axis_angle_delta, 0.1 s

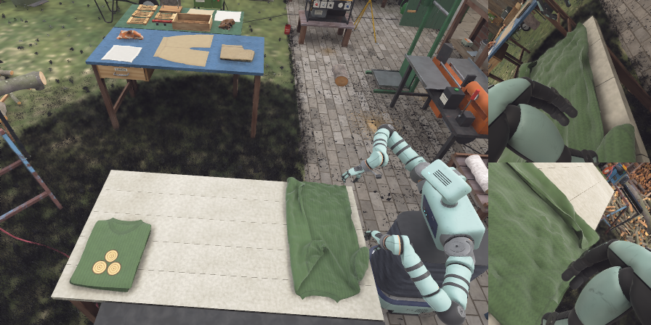R 533 -201 102, 5 0 -100, 100 3 5, 40, tips 13 13 104, 18 65 105, 4 65 105. L 501 181 112, 2 -2 -100, -39 92 -3, 41, tips 13 -13 104, 18 -66 105, 3 -66 105. Base. Camera 1108 909 1372, 1 -69 -73, -100 -6 4

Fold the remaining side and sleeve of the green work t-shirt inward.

right position: -0.3 0.1 -0.9; rotation: -0.38 0.83 -0.40 1.2; gripper: 4.0; thumb: 0.0 0.0 0.0; index: 0.0 0.0 0.0; middle: 0.0 -0.1 0.0
left position: -0.2 -0.3 -0.8; rotation: 0.07 0.04 -1.00 6.2; gripper: 4.1; thumb: 0.0 0.1 0.0; index: 0.0 0.0 0.0; middle: 0.0 0.0 0.0
base: 0.0 0.0 0.0
